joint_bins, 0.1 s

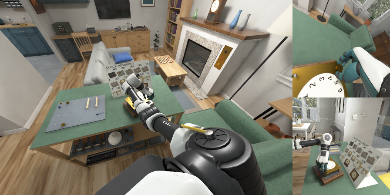R joints 45 7 48 -28 -111 115, 514 -394 100, 0 0 -100, -60 -80 0, 22, tips 14 26 125, 24 63 125, 6 63 126, -10 42 57, -22 41 52. Torso joints 444. Base. Head -35 46. Camera 59 -51 698, 57 -40 -72, -58 -81 0

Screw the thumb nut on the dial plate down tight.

112 129 156 126 144 87 87 129 128 128 128 129 128 128 129 128 128 129 130 128 128 130 128 128 128 128 128 128
